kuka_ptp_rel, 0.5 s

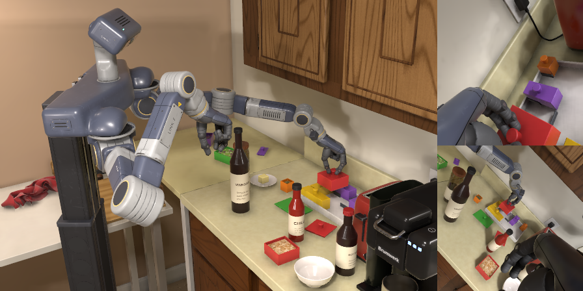R joints 64 93 -38 116 110 -97 14, 349 -179 416, 0 0 -100, 69 72 0, 22, tips 15 29 124, 24 65 125, 6 66 125, -10 40 66, -21 39 59. L joints 24 80 -88 35 75 -48 15, 743 253 132, -2 -2 -100, -100 0 2, 10, tips 14 -33 124, 24 -58 125, 6 -58 125, -10 -43 56, -22 -42 50. Torso joints 722. Base. Camera 463 -1465 971, -7 92 -39, 100 6 -5

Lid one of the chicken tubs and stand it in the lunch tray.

R: GRIP(21.9)
L: PTP_REL {A1 -0.56, A2 -0.87, A3 0.15, A4 -1.28, A5 -0.25, A6 0.81, A7 -0.39}
L: GRIP(0.0)
